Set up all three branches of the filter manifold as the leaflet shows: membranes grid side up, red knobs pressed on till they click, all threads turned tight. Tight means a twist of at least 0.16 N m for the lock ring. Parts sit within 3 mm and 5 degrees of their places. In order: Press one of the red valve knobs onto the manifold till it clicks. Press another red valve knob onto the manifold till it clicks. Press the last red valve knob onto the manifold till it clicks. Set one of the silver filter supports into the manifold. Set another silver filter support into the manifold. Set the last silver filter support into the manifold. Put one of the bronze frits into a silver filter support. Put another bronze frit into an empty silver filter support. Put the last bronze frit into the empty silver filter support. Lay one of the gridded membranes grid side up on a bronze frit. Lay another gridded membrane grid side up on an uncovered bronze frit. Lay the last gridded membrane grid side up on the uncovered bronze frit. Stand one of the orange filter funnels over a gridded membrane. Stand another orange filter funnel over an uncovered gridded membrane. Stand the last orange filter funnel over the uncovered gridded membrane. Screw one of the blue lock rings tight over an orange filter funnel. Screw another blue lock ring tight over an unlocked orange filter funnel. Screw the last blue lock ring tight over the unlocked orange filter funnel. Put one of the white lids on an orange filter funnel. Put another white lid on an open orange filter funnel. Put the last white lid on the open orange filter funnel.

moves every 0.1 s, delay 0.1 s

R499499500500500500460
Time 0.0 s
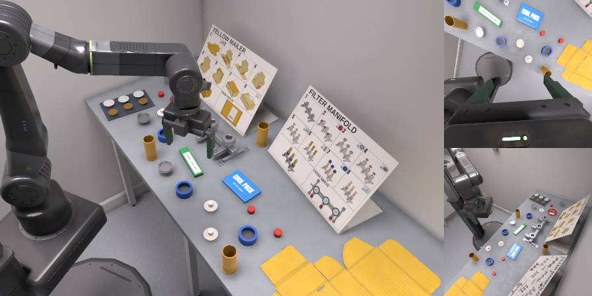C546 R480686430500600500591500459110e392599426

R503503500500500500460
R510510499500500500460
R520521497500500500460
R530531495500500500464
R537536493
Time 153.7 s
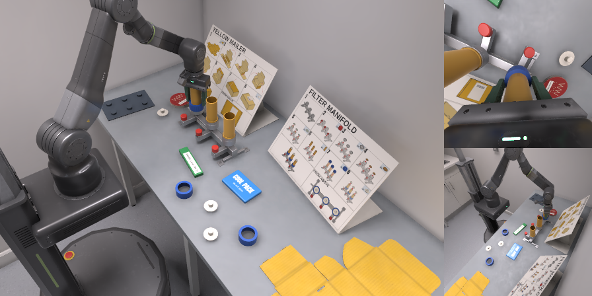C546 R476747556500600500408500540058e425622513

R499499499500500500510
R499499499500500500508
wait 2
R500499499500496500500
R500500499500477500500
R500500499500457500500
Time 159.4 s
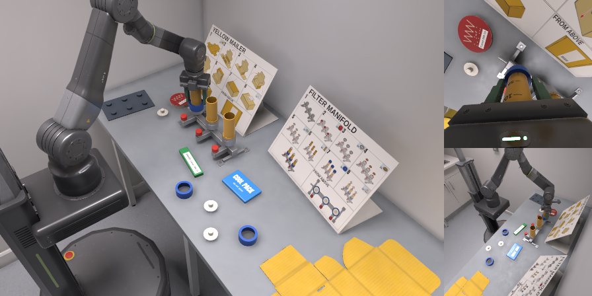C546 R476747556500600499590500457058e426623514

R500500499500556500500
R500500499501555500500
R500500499500555500500
R500500500500556500500
R500500499500556499500
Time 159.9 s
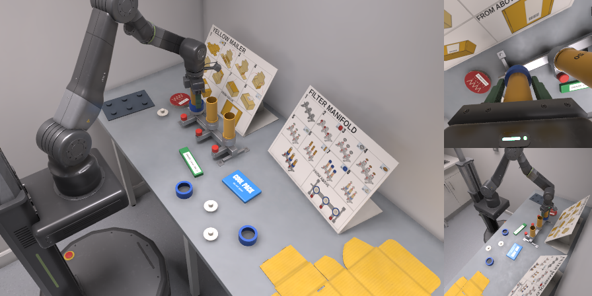C546 R476747556499600500519500402058e426623514

R500500499500555499500
R500499499500555500500
R500499499501555500500
R500500499500555500500
R500500499500556500500
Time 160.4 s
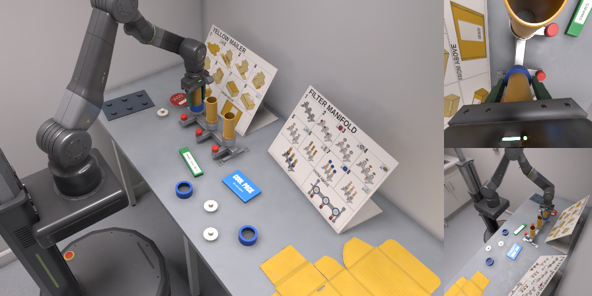C546 R476747556499600500418500443058e426623514

R500500499500556499500
R500500499500555500500
R500500499500551500500
R500500499500532499500
R500500499500512499500
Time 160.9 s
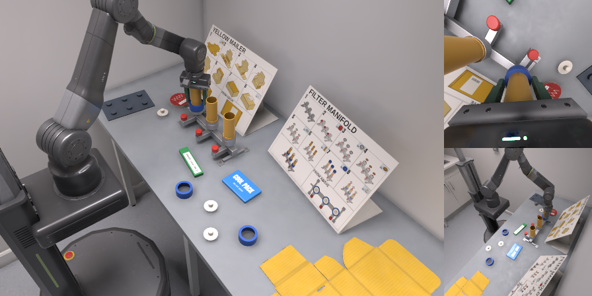C546 R476747556500600500407500536058e426623514

hold
hold
R499500499500499500512
hold
hold
hold
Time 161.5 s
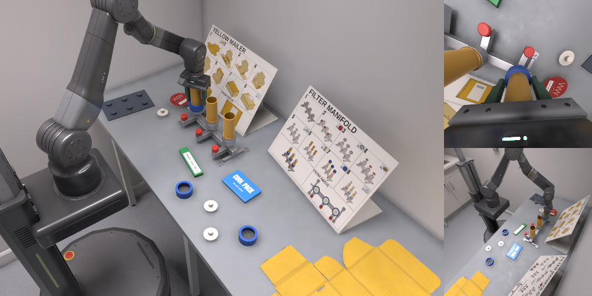C546 R476747556500600500409500540069e426623514

hold
hold
R500500499500497500500
R500500499500479500500
R499500500500459500500
R499500500500450500500
